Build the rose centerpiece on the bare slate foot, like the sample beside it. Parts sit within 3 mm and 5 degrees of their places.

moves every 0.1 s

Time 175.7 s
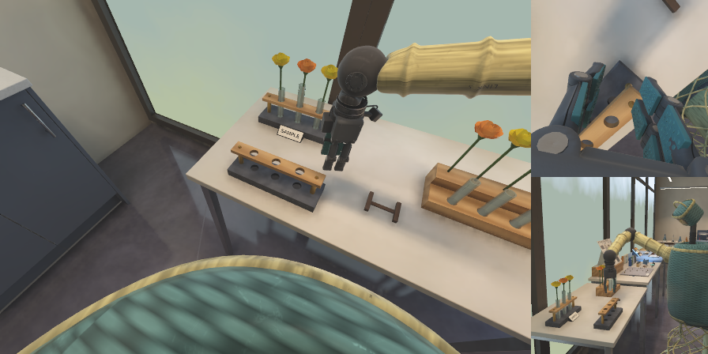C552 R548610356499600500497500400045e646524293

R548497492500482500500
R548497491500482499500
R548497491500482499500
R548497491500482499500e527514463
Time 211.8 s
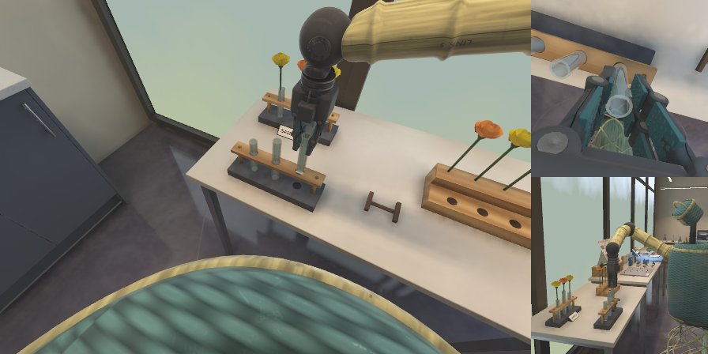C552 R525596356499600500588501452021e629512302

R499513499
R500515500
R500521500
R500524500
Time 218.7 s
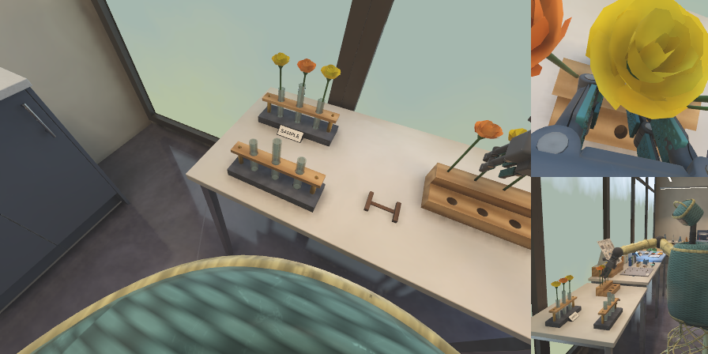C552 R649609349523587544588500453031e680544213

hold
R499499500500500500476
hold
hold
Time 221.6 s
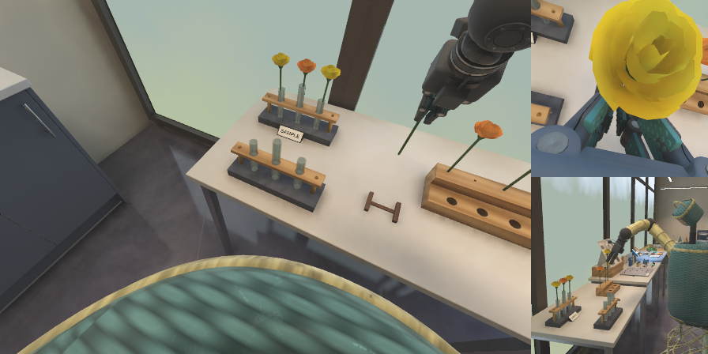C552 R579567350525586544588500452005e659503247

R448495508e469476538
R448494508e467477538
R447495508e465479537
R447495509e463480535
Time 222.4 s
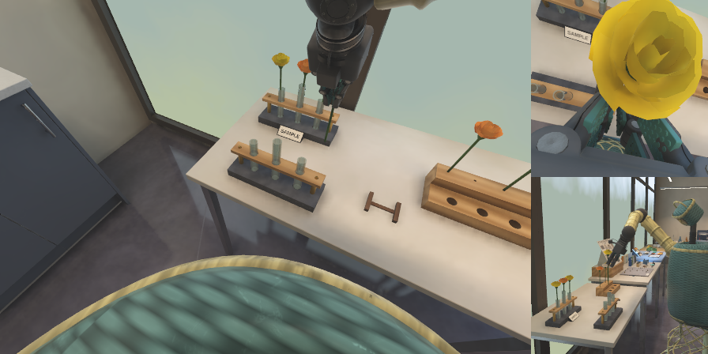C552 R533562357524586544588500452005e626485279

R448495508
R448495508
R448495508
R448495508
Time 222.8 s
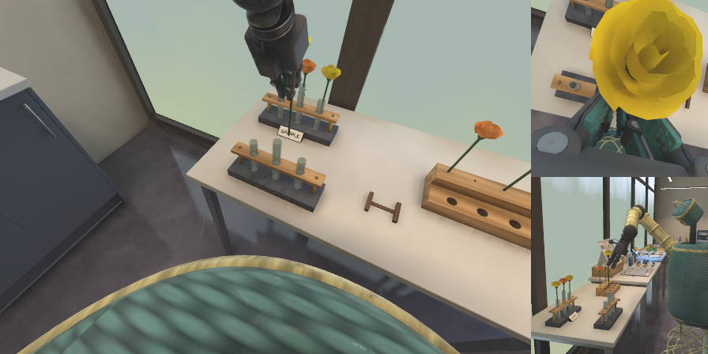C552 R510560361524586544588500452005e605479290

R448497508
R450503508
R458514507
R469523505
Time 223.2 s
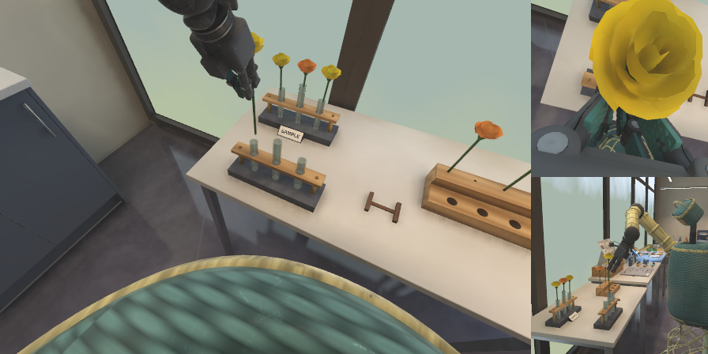C552 R490564364525586544588499452005e586478300

R484523502
R495518501
R500509500
hold
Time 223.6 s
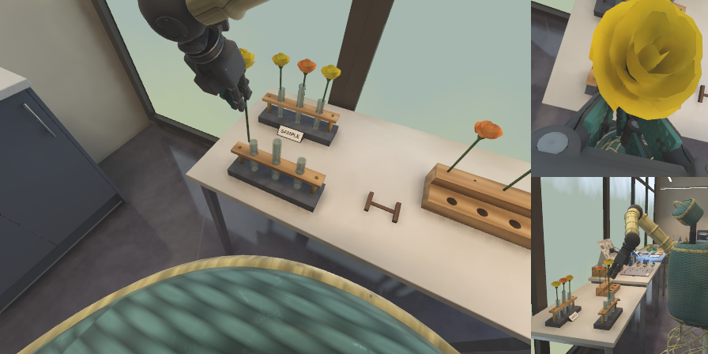C552 R487570365524586544588500452005e580481304

R500500500
hold
hold
R500500500499500500500
R501500503
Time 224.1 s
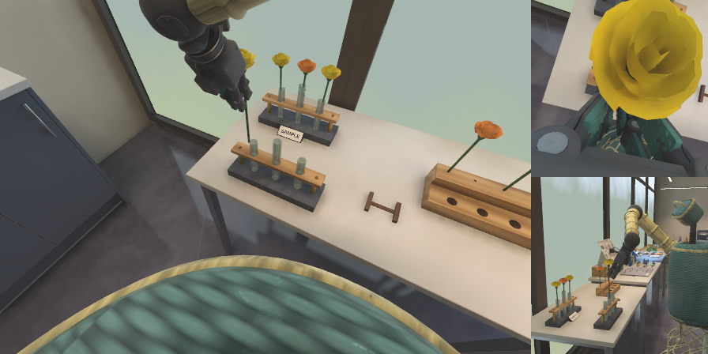C552 R487570365524587544588500452005e581481304

R503501510
R505505514500500499500
R504510513
R503514509
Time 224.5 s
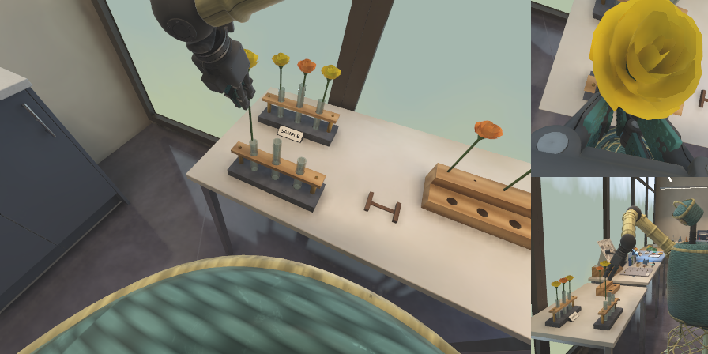C552 R489573370525587543588499452005e581483306

R501515504
R500519501
R500525499
R500533499
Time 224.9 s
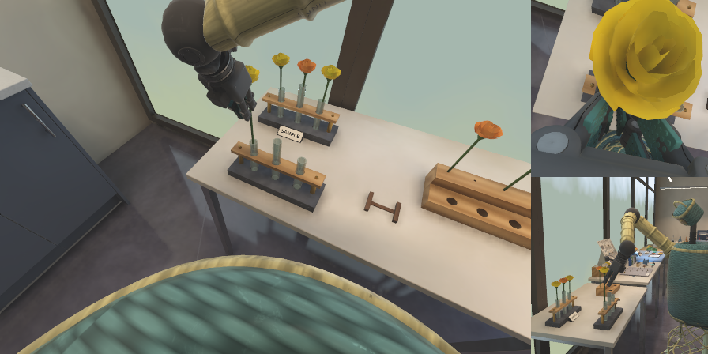C552 R489583371525587544588499452005e580486310

R500538500
R500538500
R499533500e496516514
R500525499
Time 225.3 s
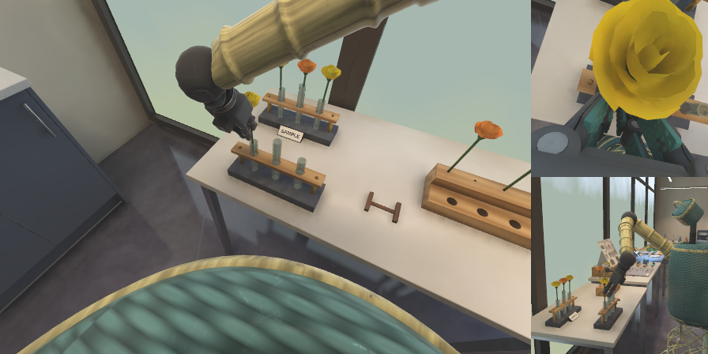C552 R489599371525587543588499452005e577493316

R500518499
R500513499
R500511500
R500508500
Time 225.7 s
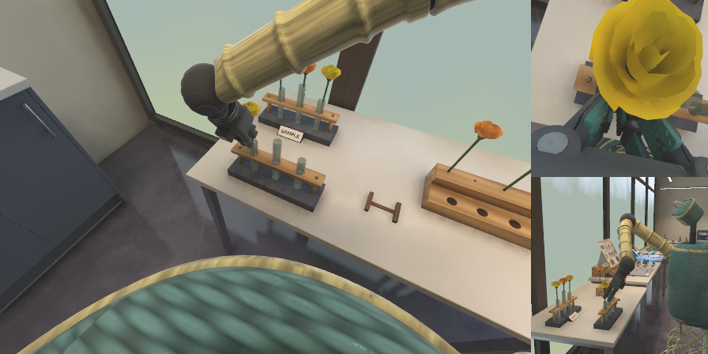C552 R489605371525587544588499452006e576496318

R500504500
hold
hold
R500500500
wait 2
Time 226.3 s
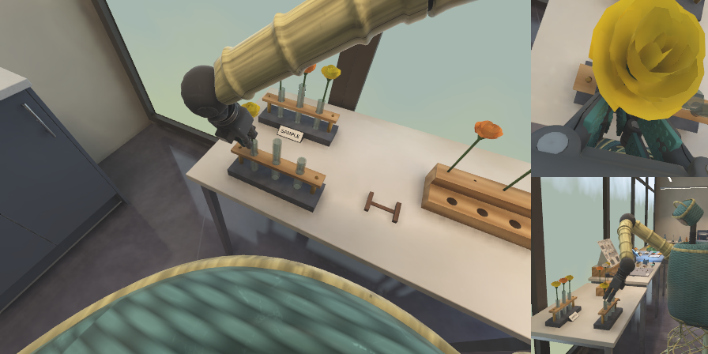C552 R489605371525586544588499452005e575496318

hold
R500500500500500500503
hold
R500500500500500500504
hold
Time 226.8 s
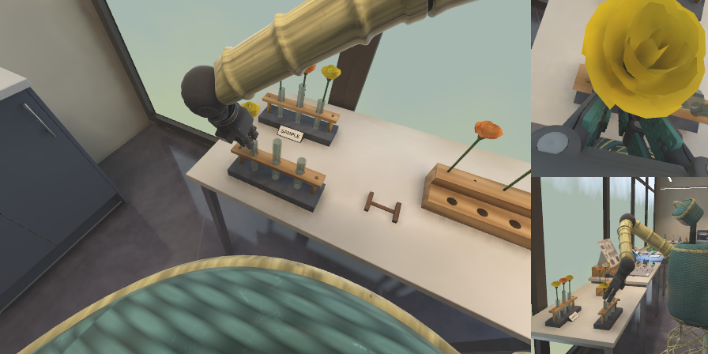C552 R489605371525586544588499452011e575496318

R500499500500500500503
hold
hold
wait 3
R500501500
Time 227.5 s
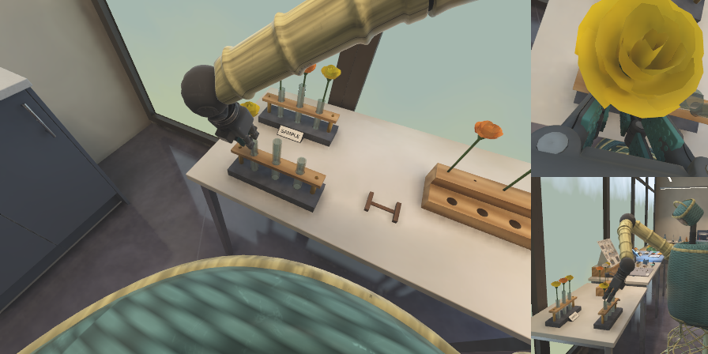C552 R489605371525586544588499452014e575496318

hold
hold
hold
R497500493499500500517
R493500485
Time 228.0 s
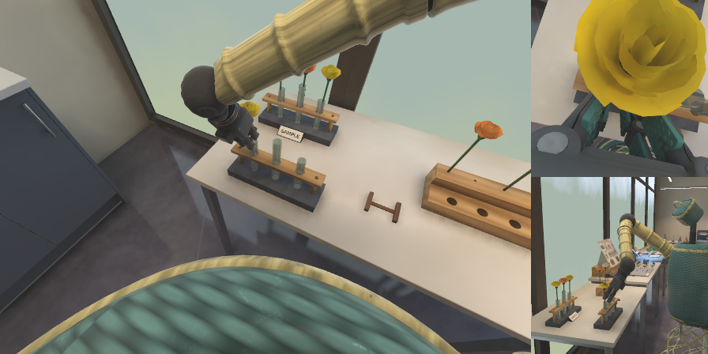C552 R488605369525587543588499452014e575496318

R486500474
R481500465
R480500463501500500500
R486501468
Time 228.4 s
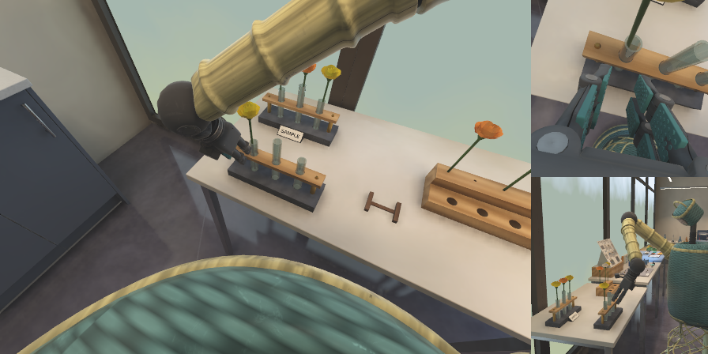C552 R481605356525586544588499452031e568493317

R501500476501500499500
R518500483
R536500490501500500500
R548499495501500499500
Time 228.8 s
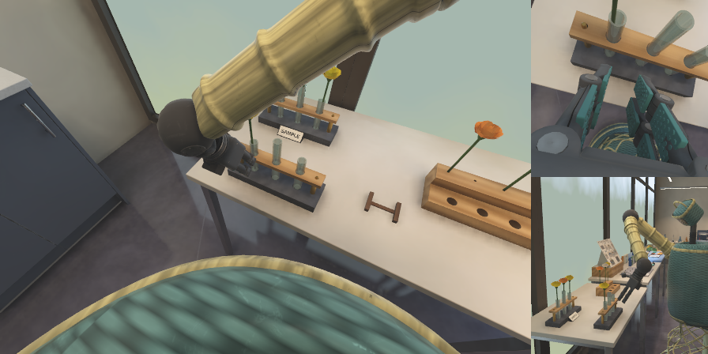C552 R488606348526585546588499452031e573489314

R552499497501500499500
R553499499502500499500
R553499500
R553499499501501499500e547500479
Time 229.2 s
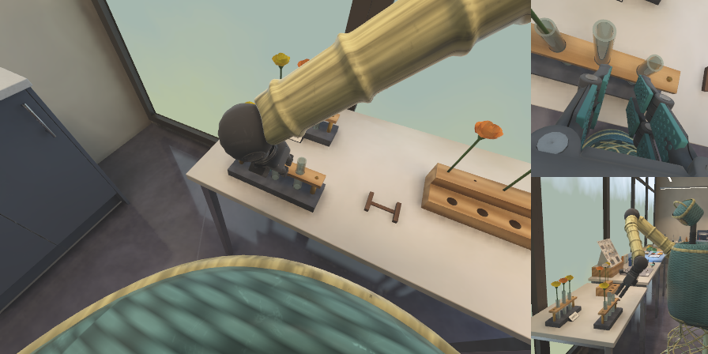C552 R512605347526584548588499453031e593487305

R553499499502501499500e546501477
R553500499502500499500e545501474
R553499499501500498500e545502471
R553499499501500498500e544504469
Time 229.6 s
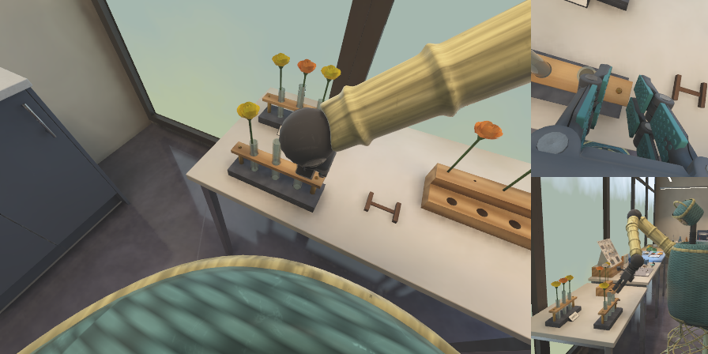C552 R535605347527582550588499453031e614488294

R553499500502500499500e544505466
R552499500502501499500e543506464
R553499499502501499500e542509462
R553499499502500498500e541510460
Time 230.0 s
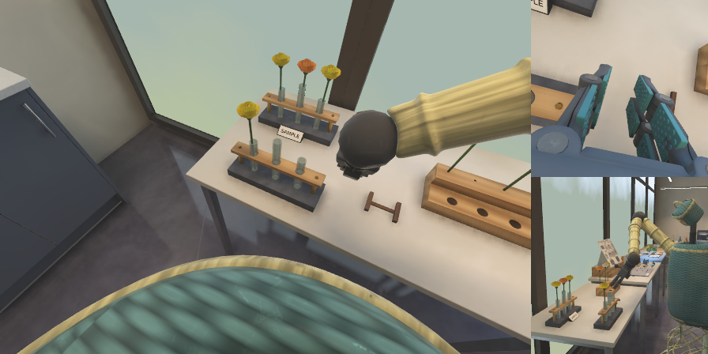C552 R559605346528581552588500452031e634491277

R552498499e539512458
R552499499502501499500
R553499499502501499500
R553499500502500499500e533517454
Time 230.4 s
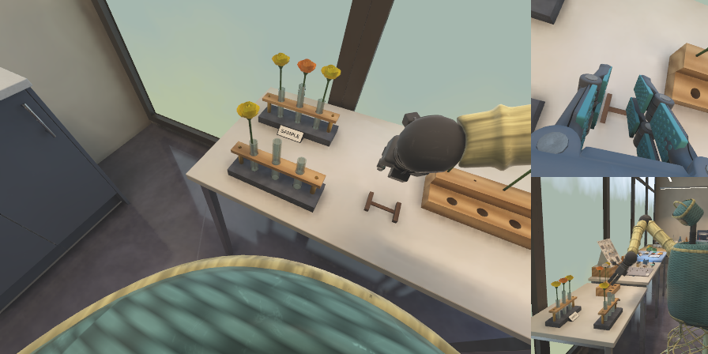C552 R583605346529579554588500452031e651497258

R553498500502500498500e531520453
R553499499e527521454
R552499499502501499500
R552498500
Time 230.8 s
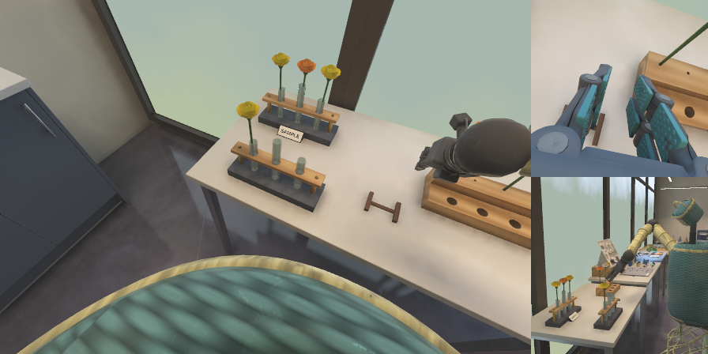C552 R606604346530577556588500452031e664507236

R549499499502500499500
R545498500e515521463
R533499500501500499500e510517475
R520499500e505510486
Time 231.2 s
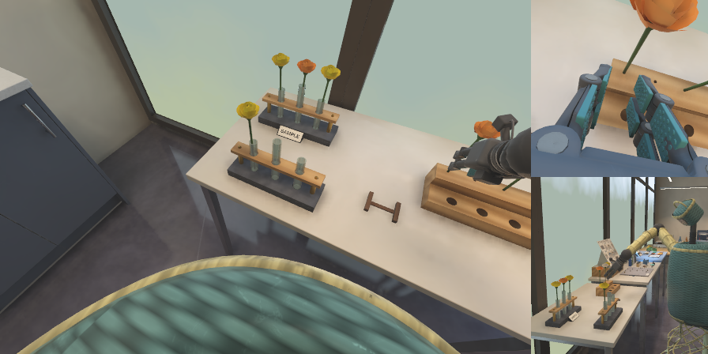C552 R625604346530576558588501453031e670515221

R508499500
R502499500500501499500
R500500500
hold
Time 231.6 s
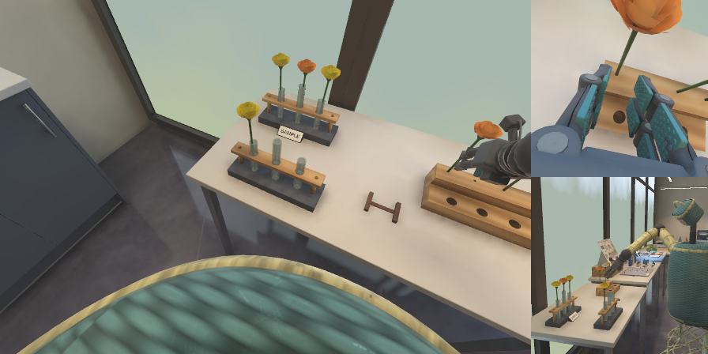C552 R628604345531575558588500452031e671516219

R500500501
R502500506
R504500512
R508499518
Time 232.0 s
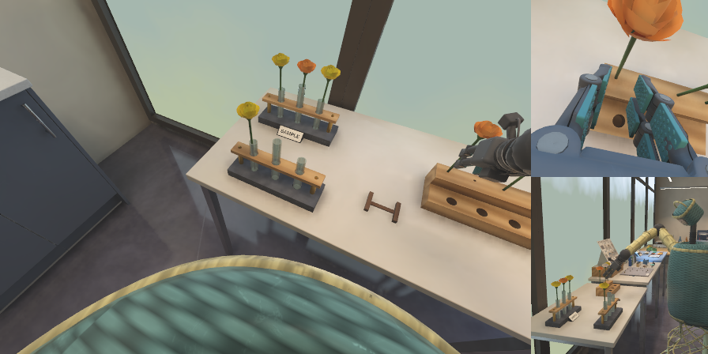C552 R629605348532575558588500452031e671516221

R510499521
R509499519
R507500513e500502507
R503499506
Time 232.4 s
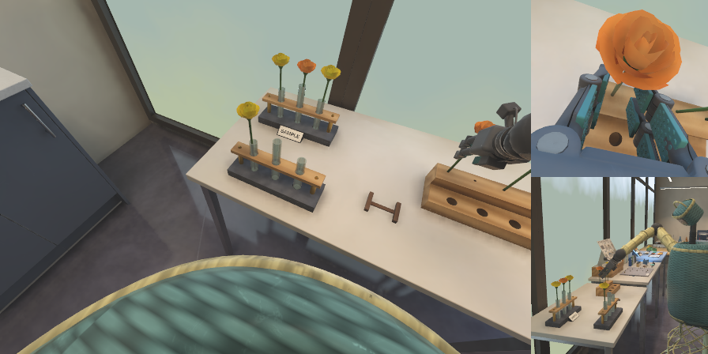C552 R633604356532576557588500452031e670514226

R501499502
hold
R499500500500500500476
R499500500
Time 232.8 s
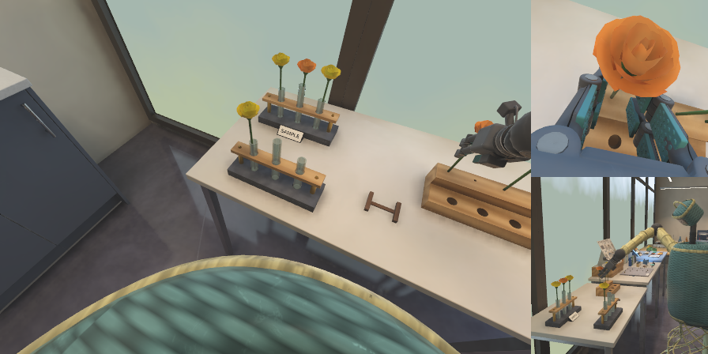C552 R634604356532576557588500452030e670514226

hold
hold
hold
hold
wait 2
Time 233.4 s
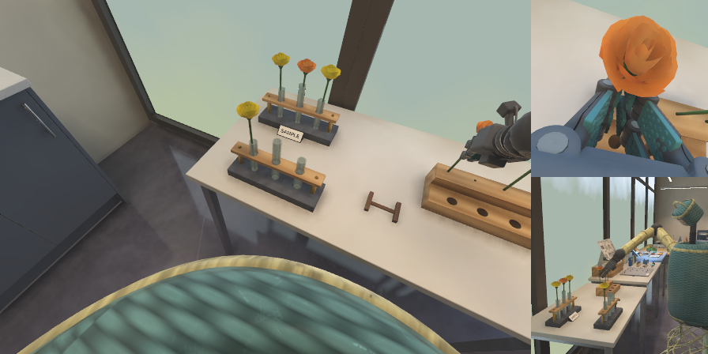C552 R634604356532576557588500452005e669514227

R499492500
R499482500
R499469500
R500458500
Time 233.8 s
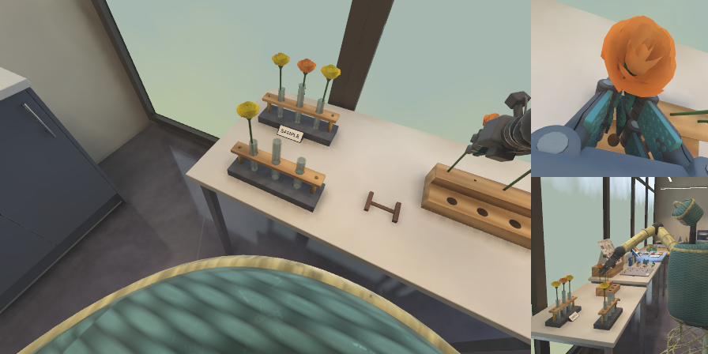C552 R633597356531576558588500452005e668511224

R500450500e493485483
R498449499e493486485
R493455499
R485462500
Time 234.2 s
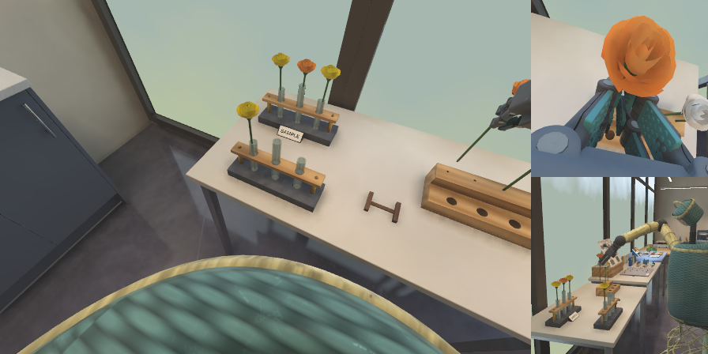C552 R632576356531576558588500452005e664504218

R470474499
R456484497
R448491496
R446494497e480476523
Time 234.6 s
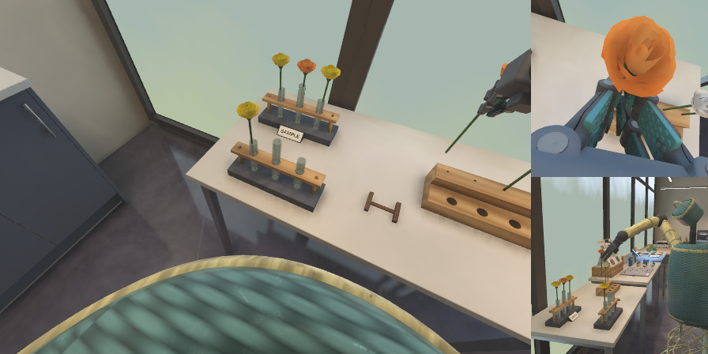C552 R615567355532575558588500452005e657493222

R446496497
R446496496
R446495496
R446495496
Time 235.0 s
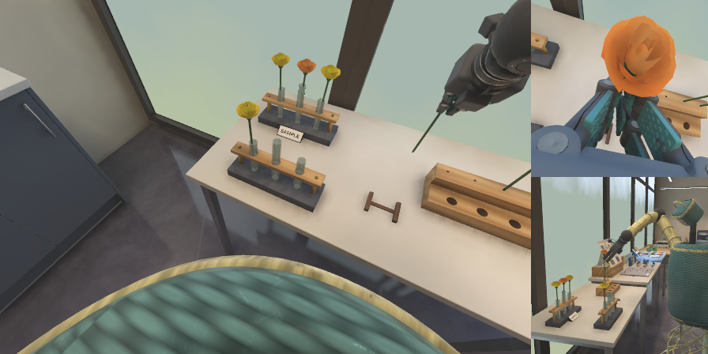C552 R591565353532575558588500452005e646482233

R447496497
R447496497e469478526
R447495496
R447495496
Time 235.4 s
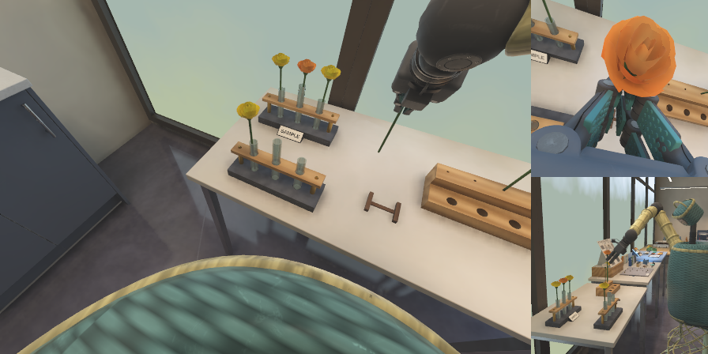C552 R568563351532575558588500452005e631471244

R446495496
R446495497
R446495497
R447495496499499501500
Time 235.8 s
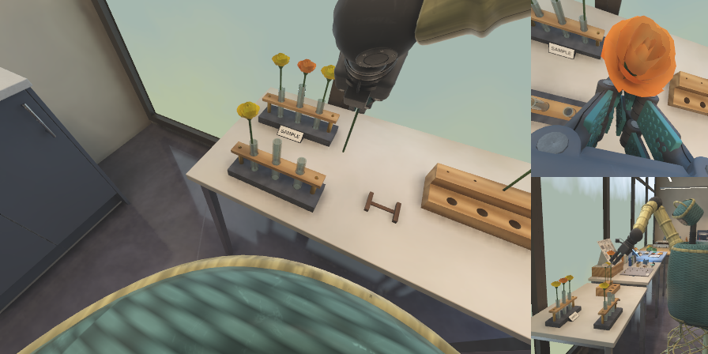C552 R544561350532575557588500452005e612462254

R447495496
R447496497
R446496497
R447495496
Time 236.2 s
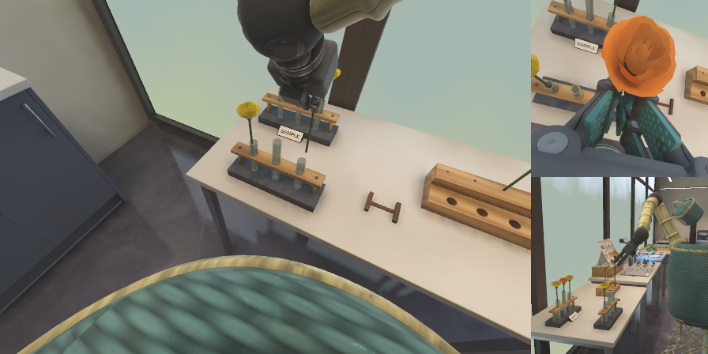C552 R520559348531576557588500452005e592457262

R451495496
R455496497e471501520
R466497498e487509526
R480498500e495508518
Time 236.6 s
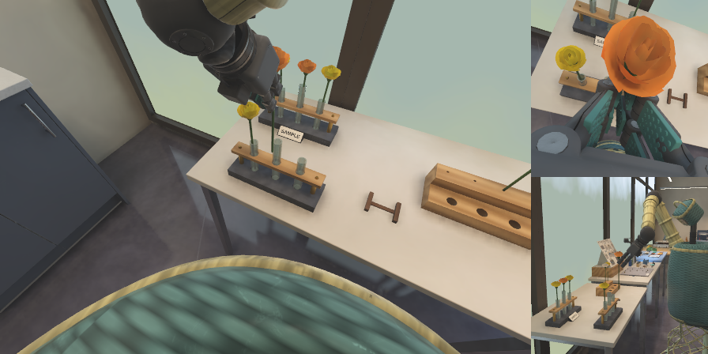C552 R501557346531576557588499452005e580457270

R492499500
hold
hold
hold
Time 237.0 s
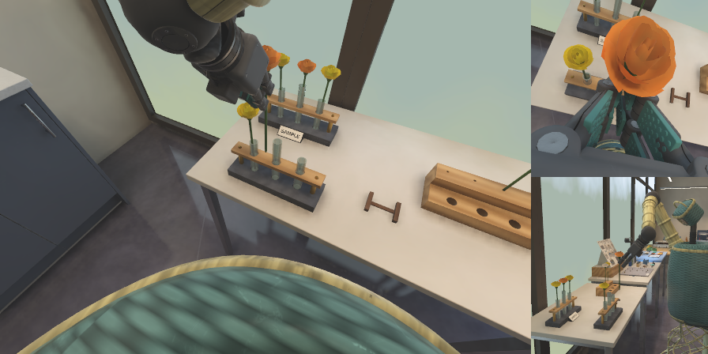C552 R498556346531576557588500452005e579457272

hold
hold
R503500507
R506501515
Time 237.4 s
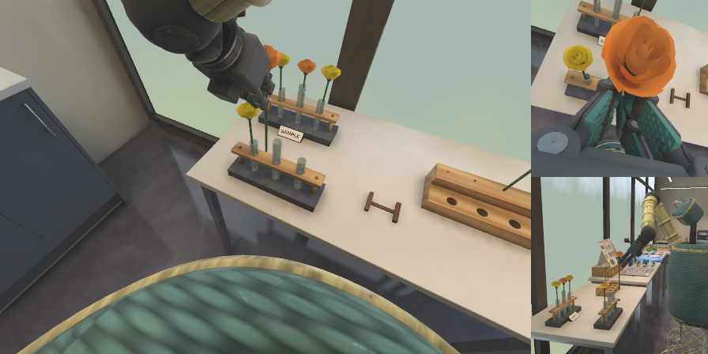C552 R499556348531576557588500452005e579458273

R510502523499500499500
R512502527
R512505526
R510509521500500499500
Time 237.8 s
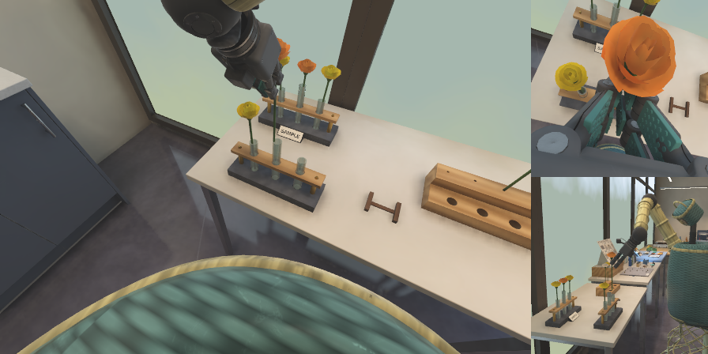C552 R504558358532577556588499452005e582461278

R506512512
R500515503
R499520499
R500526499
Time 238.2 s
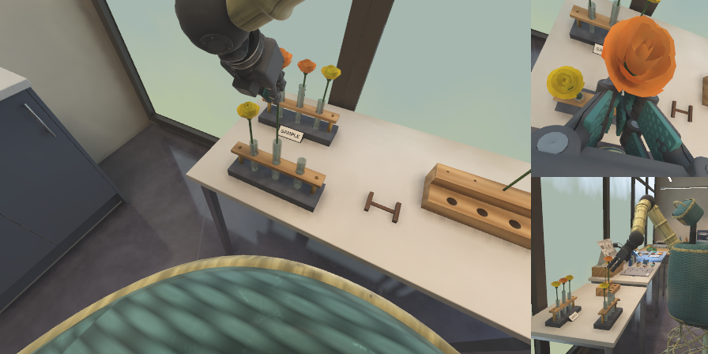C552 R505565361532576556588498452005e581463282

R500534500
R500539500
R500542499
R500541500
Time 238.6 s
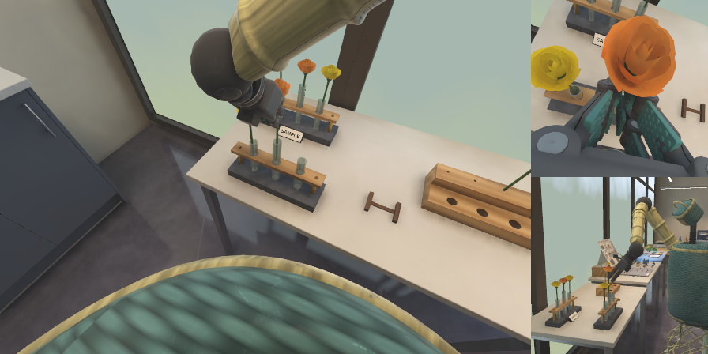C552 R506582361532576556588498452005e576468290

R500538499
R499533499
R499523500
R500516499
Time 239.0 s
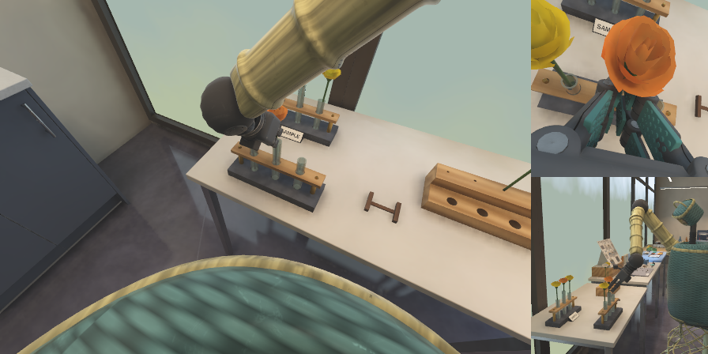C552 R505596361532576556588498452005e571473298

R501512499
R500510500
R499506500
hold
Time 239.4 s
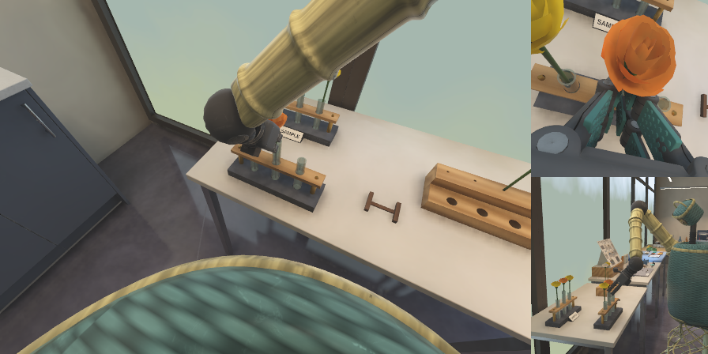C552 R505600361532576556588498452005e569474300

hold
hold
R500500500500500500500
hold
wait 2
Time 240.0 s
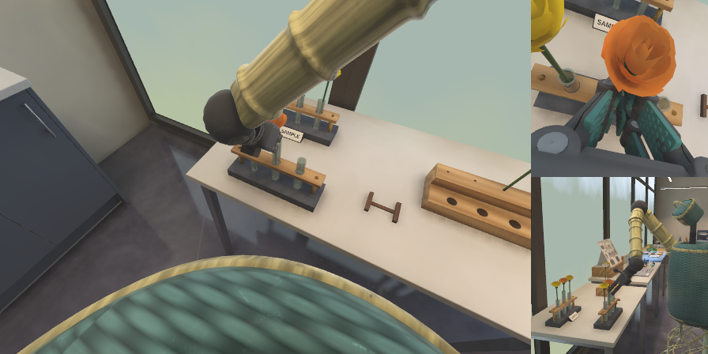C552 R505600361533576557588498452005e569474300

R500500500500500500503
hold
R500500500500500500504
hold
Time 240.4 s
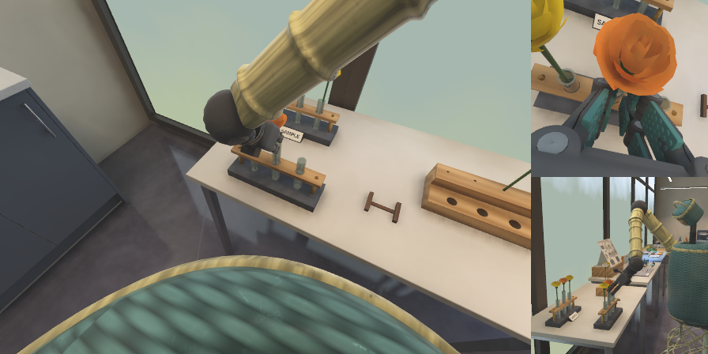C552 R505600361533576557588498452011e569474300

hold
R499500500500500500503
hold
hold
hold
